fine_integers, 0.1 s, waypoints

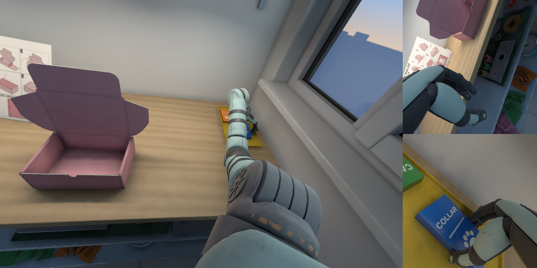R 194 -765 818, 0 0 -100, -89 -45 0, 49, tips 13 8 104, 17 69 105, 3 70 105. L 559 329 957, 24 6 -97, -28 96 -1, 27, tips 12 -20 105, 18 -60 105, 4 -60 105. Base. Head -59 37. Camera 138 -76 1316, 29 -69 -66, -84 -51 17
19400,-76511,81797,-26763,16412,6,4925,1267,771,10439,1743,6947,10545,316,6967,10514,55946,32901,95671,-4062,28685,359,2741,1250,-1963,10483,1791,-5967,10546,351,-5960,10519,0,0,0,-10351,6381

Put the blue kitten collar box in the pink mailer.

19727,-76099,86144,-26873,16191,21,3511,1352,2350,10335,1704,5824,10409,332,6361,10399,55938,32887,95679,-4002,28689,351,2783,1283,-2016,10499,1788,-6004,10544,378,-6005,10534,-46,-4,11,-10299,6382
